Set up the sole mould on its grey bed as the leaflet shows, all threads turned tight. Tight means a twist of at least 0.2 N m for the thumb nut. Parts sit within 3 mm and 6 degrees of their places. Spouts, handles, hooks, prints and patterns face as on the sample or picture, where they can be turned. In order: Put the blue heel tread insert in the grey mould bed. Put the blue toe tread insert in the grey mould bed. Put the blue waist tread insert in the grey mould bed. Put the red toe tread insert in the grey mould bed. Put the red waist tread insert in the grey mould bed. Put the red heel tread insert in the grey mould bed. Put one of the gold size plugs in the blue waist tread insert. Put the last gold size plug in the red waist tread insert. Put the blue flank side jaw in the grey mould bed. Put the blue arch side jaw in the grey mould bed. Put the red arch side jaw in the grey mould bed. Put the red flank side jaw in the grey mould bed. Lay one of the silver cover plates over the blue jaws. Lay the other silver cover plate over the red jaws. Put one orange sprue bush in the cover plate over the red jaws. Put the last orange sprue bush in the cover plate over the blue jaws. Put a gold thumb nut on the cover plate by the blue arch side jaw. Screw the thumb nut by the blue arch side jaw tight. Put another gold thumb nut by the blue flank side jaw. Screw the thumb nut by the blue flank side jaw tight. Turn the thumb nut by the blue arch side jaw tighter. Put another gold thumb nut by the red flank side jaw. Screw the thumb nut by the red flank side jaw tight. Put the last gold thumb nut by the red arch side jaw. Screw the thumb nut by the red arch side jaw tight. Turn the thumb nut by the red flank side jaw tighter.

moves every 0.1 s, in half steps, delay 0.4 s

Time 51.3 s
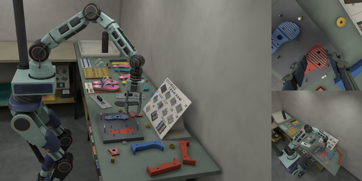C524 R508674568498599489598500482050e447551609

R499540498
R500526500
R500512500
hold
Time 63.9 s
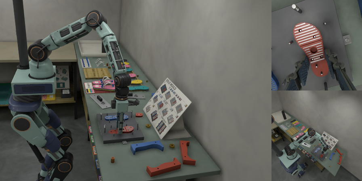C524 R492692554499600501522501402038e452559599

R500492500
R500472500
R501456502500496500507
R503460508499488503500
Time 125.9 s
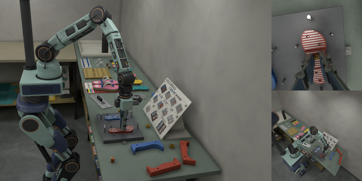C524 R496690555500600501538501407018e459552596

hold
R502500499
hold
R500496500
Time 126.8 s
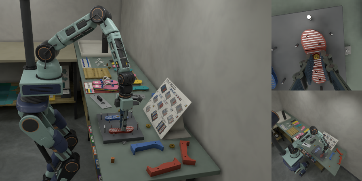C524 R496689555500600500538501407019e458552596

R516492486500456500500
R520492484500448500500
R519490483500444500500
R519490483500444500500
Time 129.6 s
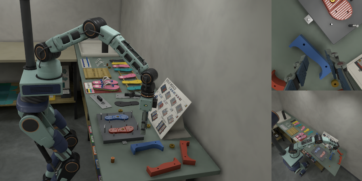C524 R524675531500600500510500599043e456562564

R507514495500480500500
R503510497
hold
hold
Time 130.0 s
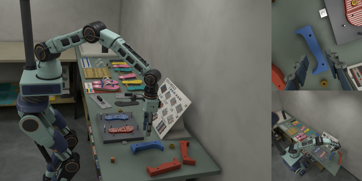C524 R527675528500600500477500597043e456566561

R500502500500500500500
R500504500
R500516500
R502532499500498500500
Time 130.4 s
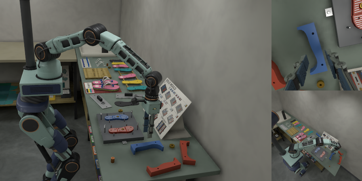C524 R528677527500600500469500595043e457568559

R502546499
R502552499
R500548500
R500540500
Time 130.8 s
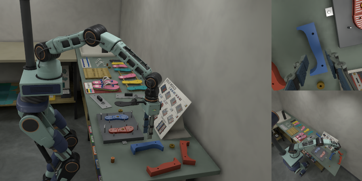C524 R528679527500600500469500595043e457569559

R500528500
R500522500
R500510500
hold
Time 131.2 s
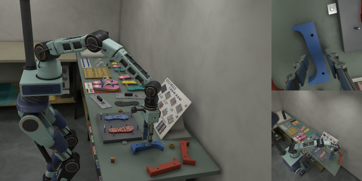C524 R529690527500600500468499595043e459575558

R500500500500500500474
hold
hold
hold
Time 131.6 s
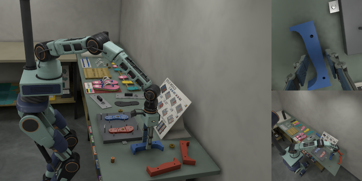C524 R529693527500600500468500595043e460578558

hold
hold
hold
hold
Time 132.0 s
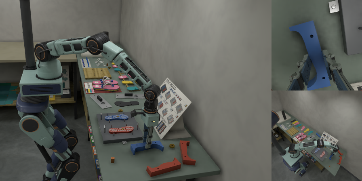C524 R529693527500600500468500595029e460578558

R500478500
R500452500
R502426499
R500416500
R496422506
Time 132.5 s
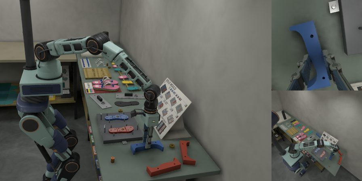C524 R529693527500600500468500595029e460578558

R492438513
R481462530
R469482549
R456494568500502500500
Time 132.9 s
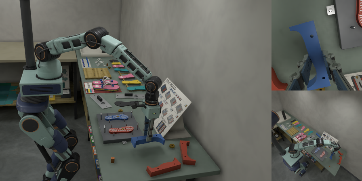C524 R529680527500600500468500595029e458570559

R449494579
R445496585
R442496588501502502500
R441496591e470452536
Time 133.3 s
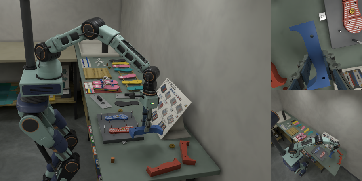C524 R525672534500600500468500595029e454559563

R441496591503502501500e472456535
R441498591503502501500e474460541
R441496593501502502500e474464545
R441496593501502502500
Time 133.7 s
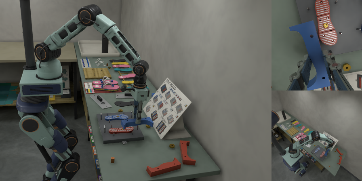C524 R513672552501600499469501595029e448546572

R441496593
R447498584500502500500
R452500574501502502500
R460506561503502501500
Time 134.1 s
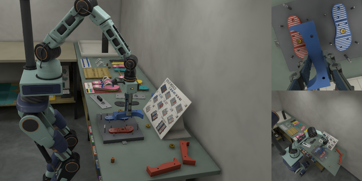C524 R500672572500600500471500596029e441537581

R471516544
R483530525
R493542511
R499538503
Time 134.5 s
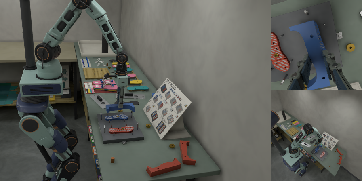C524 R488672590500600499472501596029e436531591

R500524500
R500510500
hold
hold
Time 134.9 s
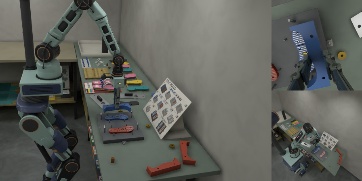C524 R484679597500600500473500596029e439533594

hold
R499496498
R497498497
R496500495
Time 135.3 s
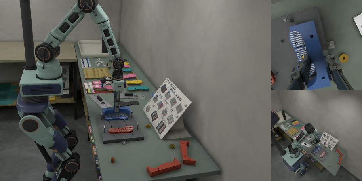C524 R484683597500600500473500596029e442535594

R497504499
R500506500
R500508500
R500508500
R500508500
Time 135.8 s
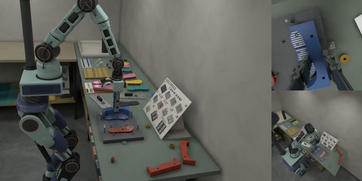C524 R483683596500600500473500596029e442535593

R500506500
R500506500
R497508499
R497508499
